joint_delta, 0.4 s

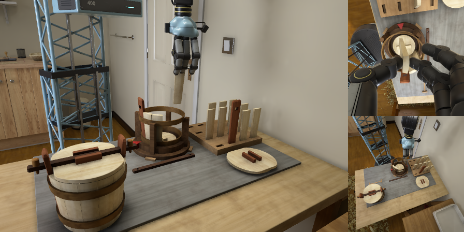R joints -39 51 -41 125 69 34 -24, 568 48 338, -2 2 -100, 86 -52 -3, 7, tips 0 -17 176, 30 37 178, 0 14 178, -30 36 178. Torso joints 865. Base. Camera 1130 -682 471, -59 73 -34, 77 63 3

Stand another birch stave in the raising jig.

R574514483485491524453493t500506498i500500501m500492497r500501500 B500500500
